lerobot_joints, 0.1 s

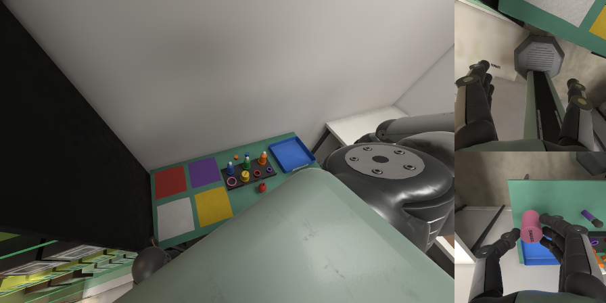R joints 60 115 -114 102 -29 3 -4, 152 -667 122, 14 -3 -99, 18 98 -1, 35, tips 0 -25 145, 23 23 147, 0 27 147, -23 24 147. L joints -15 31 -54 134 28 -101 122, 211 105 102, 0 0 -100, 0 -100 0, 126, tips 0 76 145, 23 -74 147, 0 -74 147, -23 -74 147. Torso joints 868. Base. Camera 106 -48 805, 48 -32 -82, -55 -83 -1
{"right_j1.pos": 60.2, "right_j2.pos": 115.0, "right_j3.pos": -114.2, "right_j4.pos": 101.7, "right_j5.pos": -29.1, "right_j6.pos": 2.8, "right_j7.pos": -4.1, "right_grip.pos": 27, "right_thumb_x.pos": 0.0, "right_thumb_y.pos": -25.1, "right_thumb_z.pos": 144.9, "right_index_x.pos": 23.0, "right_index_y.pos": 23.5, "right_index_z.pos": 146.6, "right_middle_x.pos": 0.0, "right_middle_y.pos": 27.2, "right_middle_z.pos": 147.1, "right_ring_x.pos": -23.0, "right_ring_y.pos": 23.5, "right_ring_z.pos": 146.6, "left_j1.pos": -14.9, "left_j2.pos": 31.5, "left_j3.pos": -54.0, "left_j4.pos": 134.2, "left_j5.pos": 27.8, "left_j6.pos": -101.3, "left_j7.pos": 122.4, "left_grip.pos": 100, "left_thumb_x.pos": 0.0, "left_thumb_y.pos": 75.8, "left_thumb_z.pos": 144.9, "left_index_x.pos": 23.0, "left_index_y.pos": -74.1, "left_index_z.pos": 146.5, "left_middle_x.pos": 0.0, "left_middle_y.pos": -74.1, "left_middle_z.pos": 146.5, "left_ring_x.pos": -23.0, "left_ring_y.pos": -74.1, "left_ring_z.pos": 146.5, "t1.pos": 868.5, "forward.pos": 0.0, "left.pos": 0.0, "turn_left.pos": 0.0}

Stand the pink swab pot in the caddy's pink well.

{"right_j1.pos": 60.7, "right_j2.pos": 118.2, "right_j3.pos": -109.6, "right_j4.pos": 108.1, "right_j5.pos": -34.3, "right_j6.pos": -0.4, "right_j7.pos": -1.3, "right_grip.pos": 15, "right_thumb_x.pos": 0.0, "right_thumb_y.pos": -23.4, "right_thumb_z.pos": 144.6, "right_index_x.pos": 23.0, "right_index_y.pos": 23.5, "right_index_z.pos": 146.7, "right_middle_x.pos": 0.0, "right_middle_y.pos": 23.4, "right_middle_z.pos": 146.1, "right_ring_x.pos": -23.0, "right_ring_y.pos": 23.5, "right_ring_z.pos": 146.7, "left_j1.pos": -14.9, "left_j2.pos": 31.4, "left_j3.pos": -53.9, "left_j4.pos": 134.0, "left_j5.pos": 27.9, "left_j6.pos": -101.1, "left_j7.pos": 122.3, "left_grip.pos": 100, "left_thumb_x.pos": 0.0, "left_thumb_y.pos": 75.8, "left_thumb_z.pos": 144.8, "left_index_x.pos": 23.0, "left_index_y.pos": -74.1, "left_index_z.pos": 146.5, "left_middle_x.pos": 0.0, "left_middle_y.pos": -74.1, "left_middle_z.pos": 146.5, "left_ring_x.pos": -23.0, "left_ring_y.pos": -74.1, "left_ring_z.pos": 146.5, "t1.pos": 869.8, "forward.pos": 0.0, "left.pos": 0.0, "turn_left.pos": 0.0}
